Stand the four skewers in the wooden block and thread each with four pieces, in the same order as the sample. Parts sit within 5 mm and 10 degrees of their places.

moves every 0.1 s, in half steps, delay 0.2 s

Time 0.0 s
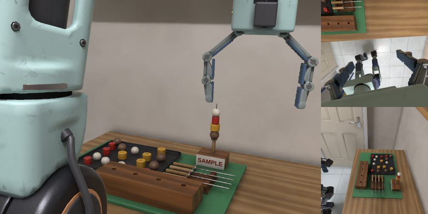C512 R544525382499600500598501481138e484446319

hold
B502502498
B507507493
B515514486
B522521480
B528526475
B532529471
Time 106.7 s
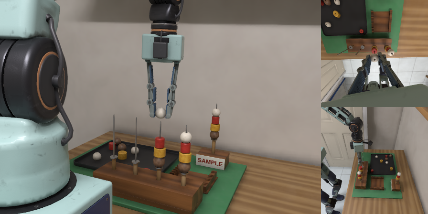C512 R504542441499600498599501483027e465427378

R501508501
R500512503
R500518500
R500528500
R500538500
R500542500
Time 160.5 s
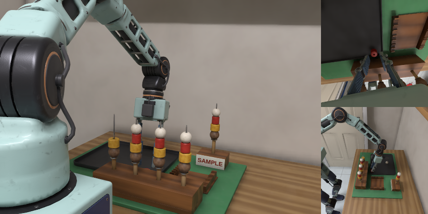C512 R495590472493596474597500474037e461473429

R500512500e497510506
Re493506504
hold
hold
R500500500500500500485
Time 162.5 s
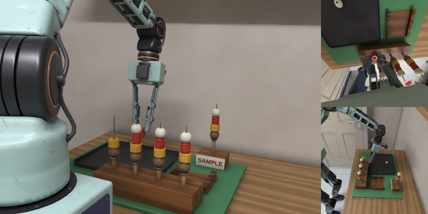C512 R488553467493597475597501474023e454450414

R442438461
R458462471
R471480481
R482496490
R492502494
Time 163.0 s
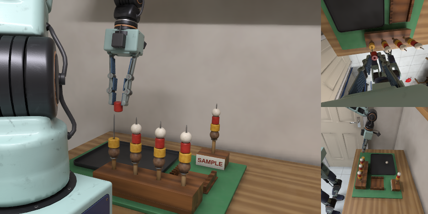C512 R474538458493596474597500474023e448439400

R496504499
hold
R500500500
hold
hold
hold
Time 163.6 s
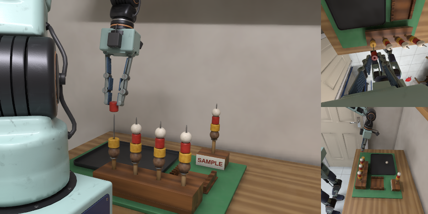C512 R473538457493596474597500474023e447439400

R500506500
R500510500
R500514500
R500518500
R500540500
R500562500
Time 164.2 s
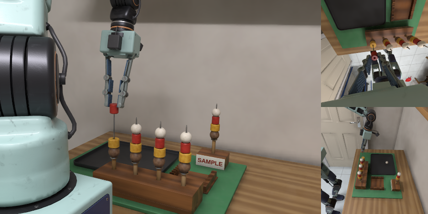C512 R473541457493596474597500474023e447440401

R500572500
R500566500503500500500
R501544499
R500518500500500500513
R500504500500500500500
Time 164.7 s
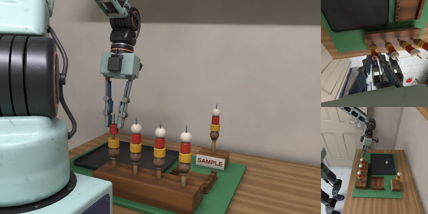C512 R473557457493596474597500474023e447444407

hold
R500498500
hold
hold
hold
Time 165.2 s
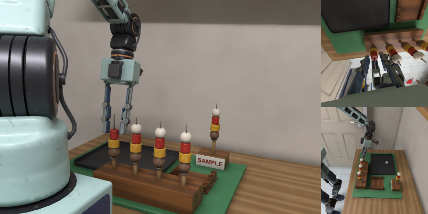C512 R473558457493596474597501474036e447445407

R501506518500500500504e494514514
R505514542504500499500
R510528574514500497500
R516538596526500495500
R517546609533500490500
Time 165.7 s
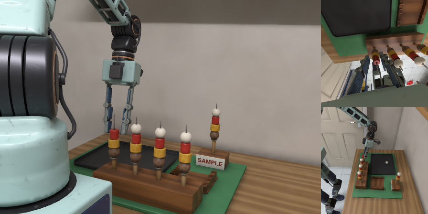C512 R474561466494598479597501474036e447449412

R516550616538500491500
R517550615541500491500e495530524
R519550616543500489500
R516550610540500489500
R516550605538500491500
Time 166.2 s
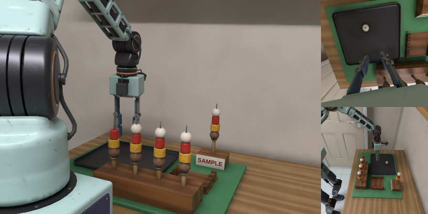C512 R480577500504599515597500475040e448459420

R513542582527500493500
R509530555516500496500
R505522537510500499500
R504516524
R503512514
